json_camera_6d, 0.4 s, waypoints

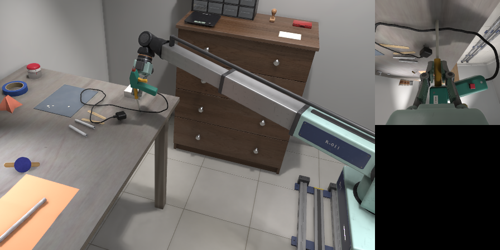R -218 -140 1440, -23 97 -2, 95 22 -20, 15. Base. Camera 855, 6 -81 -58
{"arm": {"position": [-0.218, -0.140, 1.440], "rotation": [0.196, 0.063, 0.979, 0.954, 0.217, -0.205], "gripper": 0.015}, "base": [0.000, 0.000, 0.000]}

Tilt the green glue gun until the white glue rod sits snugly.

{"arm": {"position": [-0.213, -0.148, 1.451], "rotation": [0.166, 0.195, 0.967, 0.954, 0.215, -0.207], "gripper": 0.000}, "base": [0.000, 0.000, 0.000]}
